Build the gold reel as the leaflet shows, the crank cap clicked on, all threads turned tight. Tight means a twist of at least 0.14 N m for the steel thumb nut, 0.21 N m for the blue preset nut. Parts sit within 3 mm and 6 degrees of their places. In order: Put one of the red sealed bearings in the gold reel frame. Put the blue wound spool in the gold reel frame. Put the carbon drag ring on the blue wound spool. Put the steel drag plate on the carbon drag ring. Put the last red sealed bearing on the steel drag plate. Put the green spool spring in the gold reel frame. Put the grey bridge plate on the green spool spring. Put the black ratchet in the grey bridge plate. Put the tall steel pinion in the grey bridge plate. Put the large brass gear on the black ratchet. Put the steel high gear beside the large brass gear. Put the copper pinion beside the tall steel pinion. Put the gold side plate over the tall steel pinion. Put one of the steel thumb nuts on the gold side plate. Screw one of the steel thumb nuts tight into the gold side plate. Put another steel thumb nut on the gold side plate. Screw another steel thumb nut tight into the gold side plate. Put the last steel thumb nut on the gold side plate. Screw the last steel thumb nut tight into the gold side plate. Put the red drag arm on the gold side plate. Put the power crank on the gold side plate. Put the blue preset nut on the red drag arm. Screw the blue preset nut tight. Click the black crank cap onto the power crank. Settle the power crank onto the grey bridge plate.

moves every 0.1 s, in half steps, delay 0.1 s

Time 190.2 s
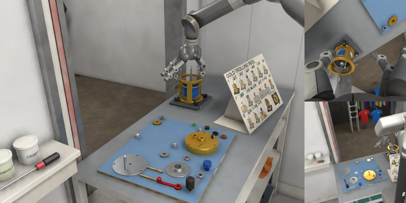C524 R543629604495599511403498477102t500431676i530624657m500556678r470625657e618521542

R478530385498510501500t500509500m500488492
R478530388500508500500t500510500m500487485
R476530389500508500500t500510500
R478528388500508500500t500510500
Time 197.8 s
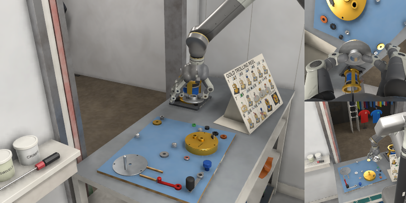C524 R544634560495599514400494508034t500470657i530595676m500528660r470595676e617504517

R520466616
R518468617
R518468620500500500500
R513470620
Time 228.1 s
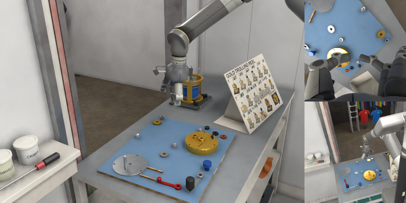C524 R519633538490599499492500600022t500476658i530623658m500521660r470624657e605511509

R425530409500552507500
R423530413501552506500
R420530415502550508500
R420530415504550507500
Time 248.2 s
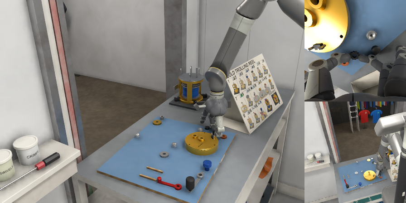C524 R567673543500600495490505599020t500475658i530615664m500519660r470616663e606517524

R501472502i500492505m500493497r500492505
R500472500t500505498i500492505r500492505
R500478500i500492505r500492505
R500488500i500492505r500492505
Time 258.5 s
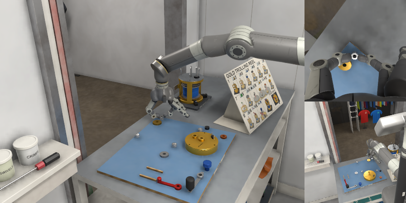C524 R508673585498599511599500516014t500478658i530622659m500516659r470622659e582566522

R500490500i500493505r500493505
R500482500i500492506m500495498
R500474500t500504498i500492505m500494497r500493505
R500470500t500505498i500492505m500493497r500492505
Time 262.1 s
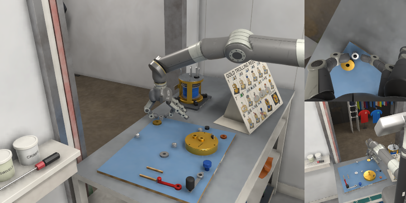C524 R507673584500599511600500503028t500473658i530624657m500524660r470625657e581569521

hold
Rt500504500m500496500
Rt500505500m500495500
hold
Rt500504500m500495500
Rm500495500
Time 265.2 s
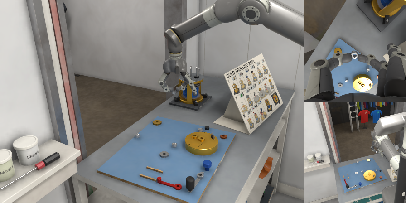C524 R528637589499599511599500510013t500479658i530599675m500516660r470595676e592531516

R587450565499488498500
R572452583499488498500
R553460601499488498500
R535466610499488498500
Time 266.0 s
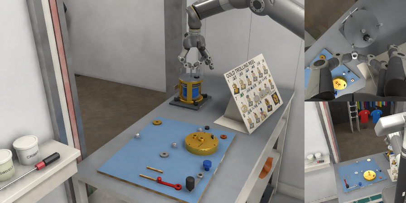C524 R551619627498600510596500528013t500479658i530599675m500516660r470595676e606532539

R504488562501494502500
R502500543
R501512525
R499510510
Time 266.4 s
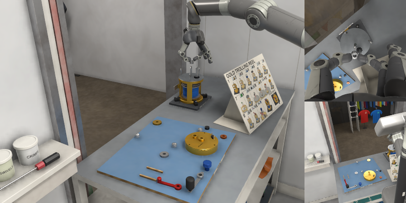C524 R552617641497600509595500532013t500479658i530599675m500516660r470595676e609547552

R499502503503498501500
hold
hold
R498508501
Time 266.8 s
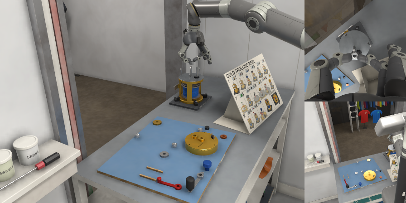C524 R552619642497599510594500533013t500479658i530599675m500516660r470595676e609549553

R498516501500502500500
R498520501
R499522498
R499532498
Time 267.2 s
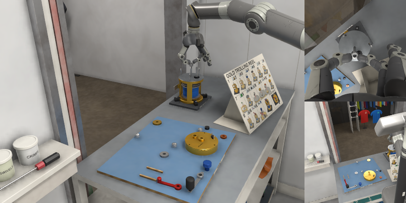C524 R552622642497599510595500532013t500479658i530599675m500516660r470595676e609550553

R500544500
R500554500
R500554500
R500540500
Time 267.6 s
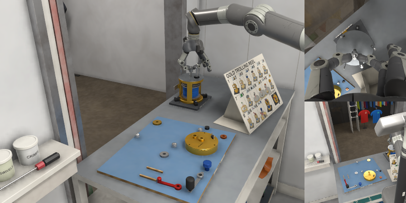C524 R552631642497599510595500532013t500480658i530599675m500516660r470595676e608552553

R500524500
R500510500
hold
hold
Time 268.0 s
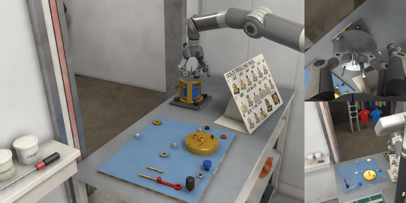C524 R552637642497599510595500532013t500479658i530599675m500516660r470595676e607554553

Rt500503498m500494497
Rt500501499m500498499
Rt500499500m500501500
Rt500498500m500502500
Rt500496500m500504500
Rt500497500i500503498m500505500r500504498
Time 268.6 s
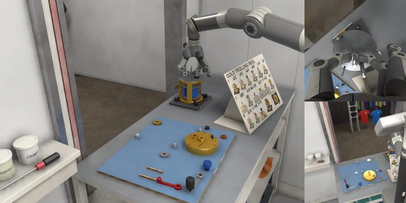C524 R552637642497599510595500532014t500479658i530599675m500516660r470595676e607554553

Ri500514491m500504500r500516491
Ri500515490r500517491
R500498500i500516489r500516490
R500488500i500513490r500515489
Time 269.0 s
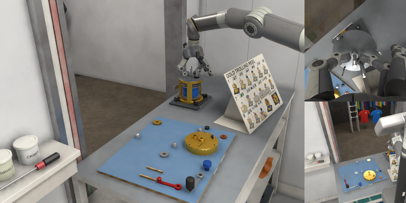C524 R552638642497599510595500532021t500476658i530610668m500521660r470608670e607554553

R500474500i500510492r500511491
R500454500r500508493
R502444499
R500450500
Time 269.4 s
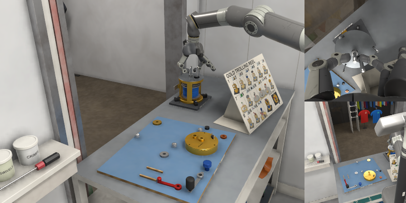C524 R552632642497599510595500532022t500476658i530623658m500521660r470622659e607552552

R500466500i500501499
R500484500
hold
hold
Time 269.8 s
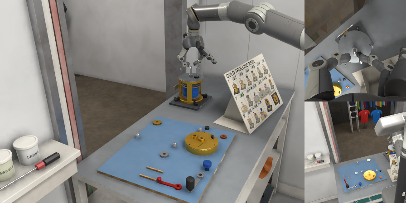C524 R552624642497599510595500532022t500476658i530624657m500521660r470624657e608550552

hold
R500488500t500492500m500509500
R499474494t500486502m500515502
R491466473498500501500
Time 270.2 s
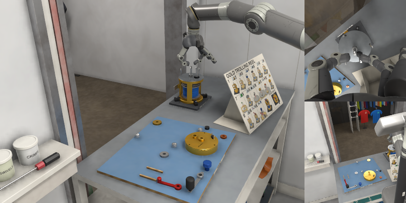C524 R552622642497599510595500532030t500472658i530624657m500526660r470624657e608550553

R480470447497500499500t500492502
R466496420496500498500
R458526402496502498500
R455542397496502498500
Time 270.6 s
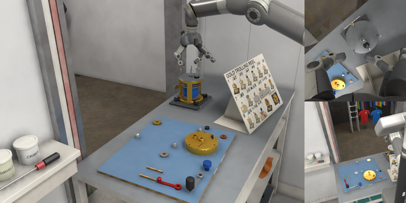C524 R547619629497600508595500532050t500462660i530625657m500536662r470624657e605539544

R453544398
R449550402496502498500
R443554408495502499500
R437560417
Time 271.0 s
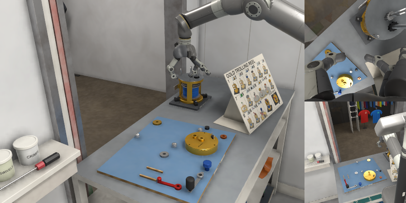C524 R536630606498600506595500531051t500462660i530625657m500536662r470624657e599532530

R431562422497502499500
R425566428495502499500
R423570436
R421570442497502499500
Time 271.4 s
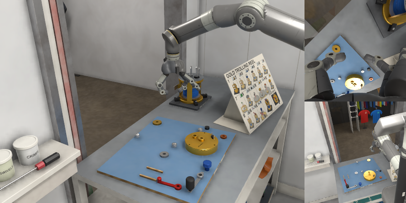C524 R521644589500600503596499530051t500462660i530625657m500536662r470624657e590541524

R422568444497502499500
R428562450
R443554462497500502500
R465540476
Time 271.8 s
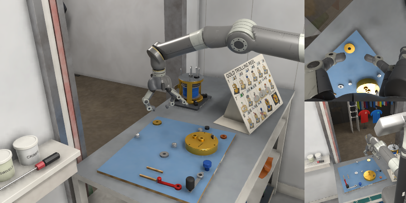C524 R505659577501600501596499529051t500462660i530625657m500536662r470624657e583560522

R486530492
R496514500
hold
hold
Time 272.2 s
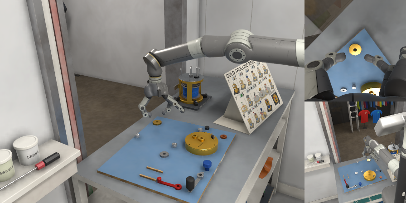C524 R502664575500600500596500529051t500462660i530625657m500536662r470624657e582570523

hold
R500512500
R500524500
R501534502
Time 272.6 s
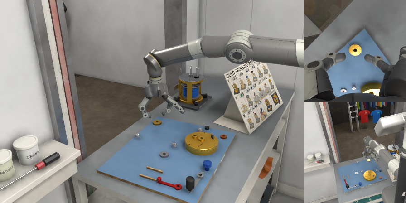C524 R502666575500600500596500529051t500462660i530625657m500536662r470624657e582570523

R501538502
R502534499
R500524500
hold
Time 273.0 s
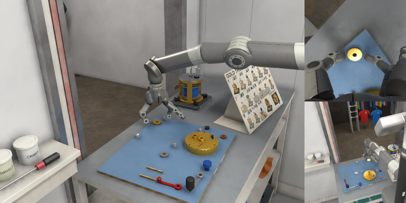C524 R502673575500600500596500529051t500462660i530625657m500536662r470624657e582576524

R500502500
hold
hold
Rt500505498m500496498
R500500500t500506498m500495498
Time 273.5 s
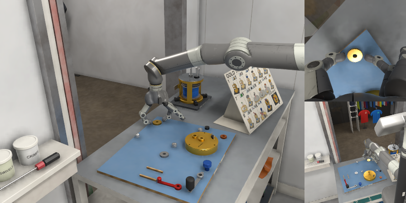C524 R502674575500600500596500529051t500462660i530625657m500536662r470624657e582577524

hold
Rm500495500
Rm500495500
Rt500504500m500495500
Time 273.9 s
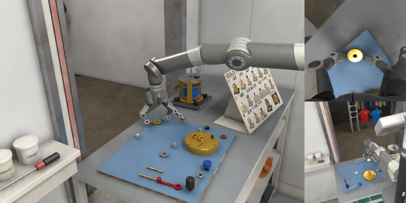C524 R502674575500600500596500529040t500467658i530625657m500531660r470624657e582577524

Rt500506500m500495500
Rt500501500m500499500
Rt500502499i500498502m500496498r500499502
Rt500503498i500494505m500492497r500494505
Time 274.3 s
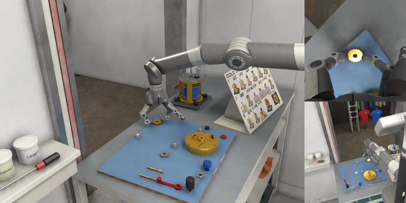C524 R502674575500600500596500529036t500469659i530625657m500528661r470624657e582577524

R500500500t500505497i500493506m500491496r500493506
R500494500i500492506r500489509
R500486500i500492506m500491496r500494505
R500476500i500492506r500495503
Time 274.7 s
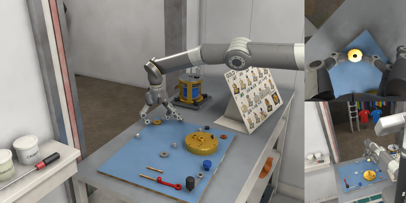C524 R502674575500600500596500529036t500468658i530618663m500528661r470614666e582577524

R500472500i500492505
R500472500i500492505r500496502
R500476500i500492505r500493504
R500486500i500492505r500492504
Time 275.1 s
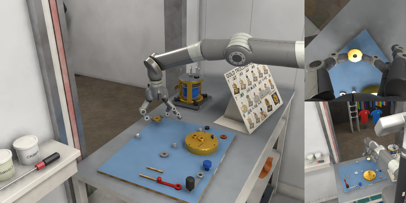C524 R502668575500600500596500529036t500468658i530608669m500528660r470608670e582573523

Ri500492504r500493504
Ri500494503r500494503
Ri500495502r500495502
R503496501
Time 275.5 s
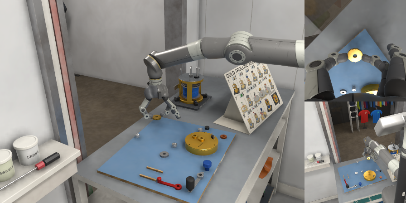C524 R502667575500600500596500529036t500468658i530598675m500528660r470599674e582572523

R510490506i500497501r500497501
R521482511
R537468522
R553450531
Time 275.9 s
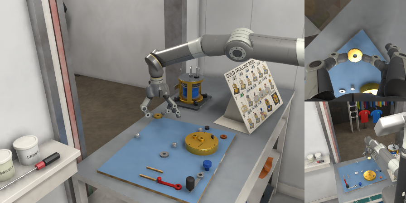C524 R504665576500600500596500529036t500468658i530595676m500528661r470595676e582567523

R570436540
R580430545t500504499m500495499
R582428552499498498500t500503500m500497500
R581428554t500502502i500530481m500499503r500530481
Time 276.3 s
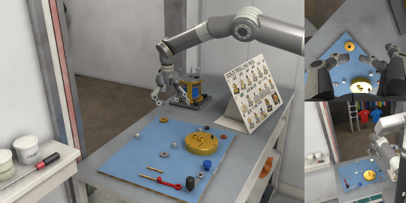C524 R518652585499600500596501529022t500473656i530594676m500519657r470595676e587547523

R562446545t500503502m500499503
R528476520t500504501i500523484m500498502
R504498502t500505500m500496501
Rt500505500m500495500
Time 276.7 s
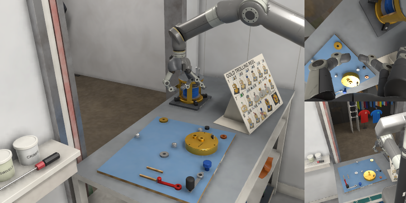C524 R531641594499600500596501530018t500476658i530622659m500517660r470623659e594537526

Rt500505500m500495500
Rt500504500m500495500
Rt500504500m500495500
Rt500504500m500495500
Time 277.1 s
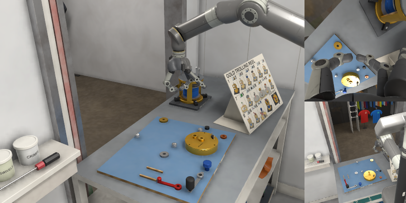C524 R530641594500600500596500530007t500482658i530624657m500512660r470624657e593537526

Rt500501500m500503500
R496504498t500491500m500514500
R489512493t500482501m500523500
R474526483t500479502m500523502
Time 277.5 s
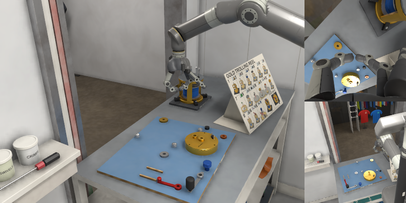C524 R530641593500600500596500530007t500482658i530624657m500513660r470624657e593537526

R460540475
R444554468
R434564463501502502500
R435564462
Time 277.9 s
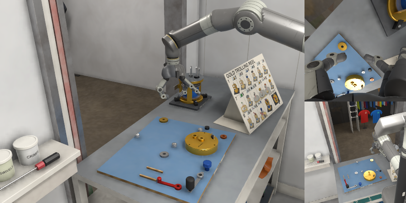C524 R522649588500600499596500530048t500463660i530624657m500535662r470624657e589546525

R446554467
R466542478
R483530491
R495516499
